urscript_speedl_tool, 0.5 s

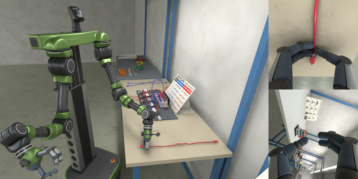R -300 523 427, 96 16 -22, 23 -91 35, 24, tips 0 -21 130, 12 20 130, -12 20 131. L 83 803 818, -5 100 3, -4 3 -100, 2, tips 0 11 130, 12 -8 132, -12 -9 131. Base. Camera 804, 0 40 91, 100 0 0

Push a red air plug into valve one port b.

speedl(in_tool([0.000, 0.000, 0.000, 0.00, 0.00, 0.00]), a=5) # right
rq_move(206) # right
set_thumb([0.000, 0.000, 0.000]) # right
set_index([0.000, 0.000, 0.000]) # right
set_middle([0.000, 0.000, 0.000]) # right
speedl(in_tool([-0.006, -0.002, -0.073, 0.00, 0.00, 0.00]), a=5) # left
rq_move(255) # left
set_thumb([0.000, -0.007, -0.005]) # left
set_index([0.000, 0.006, -0.003]) # left
set_middle([0.000, 0.008, -0.003]) # left
set_base([0.000, 0.000, 0.000])
